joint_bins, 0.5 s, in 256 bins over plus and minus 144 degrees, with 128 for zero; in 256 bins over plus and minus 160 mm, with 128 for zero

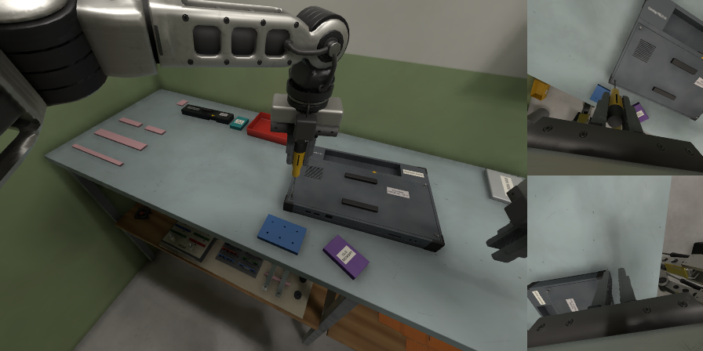R joints 78 102 -83 130 -92 84 -44, 270 -400 962, 0 0 -100, -95 31 0, 13. L joints 103 -3 -101 72 -74 84 64, 444 -80 1016, 1 1 -100, -15 -99 -1, 21. Torso joints 434. Base. Camera 120 -2 1308, 69 -2 -72, -3 -100 0

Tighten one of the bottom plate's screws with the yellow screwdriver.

128 128 128 128 128 128 128 31 125 128 131 128 125 130 77 0 128 128 128 128
